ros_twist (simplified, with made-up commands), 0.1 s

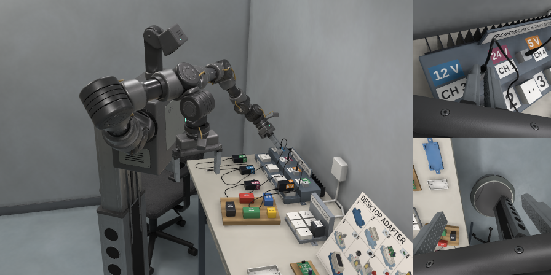R 330 -351 501, 0 0 -100, -77 -64 0, 110. L 401 710 100, 71 -20 -68, -8 -98 21, 8. Base. Camera 716 -1465 1179, -28 86 -43, 95 31 1

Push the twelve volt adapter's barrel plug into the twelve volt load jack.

right_twist: {linear: {x: 0.000, y: 0.000, z: 0.000}, angular: {x: 0.00, y: 0.00, z: 0.00}}
right_gripper: {position: 0.110}
left_twist: {linear: {x: -0.005, y: -0.017, z: -0.007}, angular: {x: 0.63, y: -0.03, z: 0.01}}
left_gripper: {position: 0.000}
cmd_vel: {linear: {x: 0.000, y: 0.000}, angular: {z: 0.00}}
